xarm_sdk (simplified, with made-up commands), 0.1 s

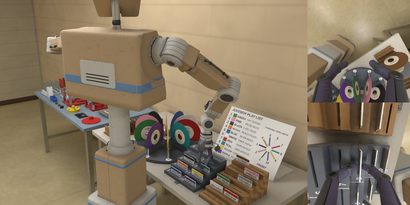R 278 -309 86, -4 1 -100, -94 34 4, 7, tips 0 -11 146, 0 13 147. L 266 417 310, -5 -3 -100, 82 58 -6, 52, tips 0 34 146, 0 -34 146. Base. Camera -1020 -877 880, 79 53 -31, 55 -83 -1
right.set_servo_cartesian([278.3, -308.7, 86.3, 177.5, -0.1, -110.1])
right.set_gripper_position(47)
right.move_thumb(0.0, -10.7, 145.5)
right.move_index(0.0, 12.8, 146.5)
left.set_servo_cartesian([266.3, 416.6, 310.2, -176.7, 0.0, 125.2])
left.set_gripper_position(352)
left.move_thumb(0.0, 34.5, 145.7)
left.move_index(0.0, -34.4, 146.3)
base.move(0.0, 0.0, 0.0)

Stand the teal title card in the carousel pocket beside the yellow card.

right.set_servo_cartesian([278.6, -308.8, 87.3, 177.6, -0.1, -110.1])
right.set_gripper_position(65)
right.move_thumb(0.0, -14.2, 145.8)
right.move_index(0.0, 12.3, 146.4)
left.set_servo_cartesian([266.5, 416.4, 310.3, -176.7, 0.0, 125.2])
left.set_gripper_position(353)
left.move_thumb(0.0, 34.4, 145.3)
left.move_index(0.0, -33.7, 146.3)
